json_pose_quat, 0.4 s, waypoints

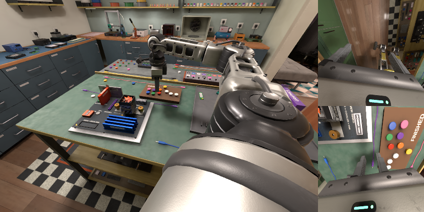R 400 -496 122, 0 0 -100, 57 -82 0, 31. L 380 384 317, 0 0 -100, 0 -100 0, 110. Base. Head -55 40. Camera 89 -70 439, 44 -63 -64, -82 -57 0
{"right": {"position": [0.400, -0.496, 0.122], "rotation": [0.000, -0.954, -0.300, -0.002], "gripper": 0.031}, "left": {"position": [0.380, 0.384, 0.317], "rotation": [0.001, 1.000, 0.001, 0.000], "gripper": 0.110}, "base": [0.000, 0.000, 0.000], "head": [-0.959, 0.697]}

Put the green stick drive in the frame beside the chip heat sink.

{"right": {"position": [0.344, -0.569, 0.102], "rotation": [0.001, -0.859, -0.512, 0.002]}}
